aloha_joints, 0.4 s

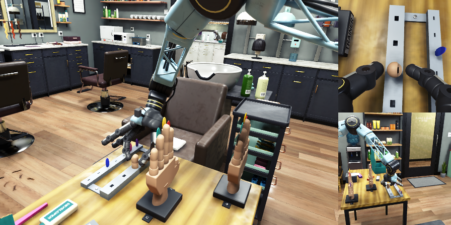R joints -6 69 -36 79 71 76 -59, 808 -44 61, -3 58 -82, 100 5 0, 35, tips 0 -30 176, 30 125 157, 0 28 178, -30 125 157. Torso joints 613. Base. Camera 377 466 493, 48 -80 -37, -85 -53 5
[-0.107, 1.207, -0.621, 1.377, 1.242, 1.332, -1.033, 0.23, 0.000, -0.030, 0.176, 0.030, 0.125, 0.157, 0.000, 0.028, 0.178, -0.030, 0.125, 0.157, 0.613, 0.000, 0.000, 0.000]

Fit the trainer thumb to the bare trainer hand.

[-0.108, 1.204, -0.621, 1.382, 1.243, 1.327, -1.035, 0.17, 0.000, -0.024, 0.176, 0.030, 0.125, 0.157, 0.000, 0.023, 0.178, -0.030, 0.125, 0.157, 0.613, 0.000, 0.000, 0.000]
